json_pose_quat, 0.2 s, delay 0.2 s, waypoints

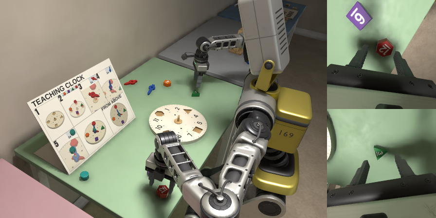R 345 -363 84, 0 0 -100, 45 -89 0, 62. L 286 312 42, 0 0 -100, -100 7 0, 62. Base. Camera 117 924 845, 24 -77 -60, -93 -35 8
{"right": {"position": [0.345, -0.363, 0.084], "rotation": [0.001, -0.973, -0.231, -0.002], "gripper": 0.062}, "left": {"position": [0.286, 0.312, 0.042], "rotation": [0.001, -0.682, 0.732, -0.001], "gripper": 0.062}, "base": [0.000, 0.000, 0.000]}

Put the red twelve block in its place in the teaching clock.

{"right": {"position": [0.345, -0.362, 0.084]}, "left": {"position": [0.280, 0.309, 0.032], "rotation": [0.000, -0.682, 0.732, -0.001]}}
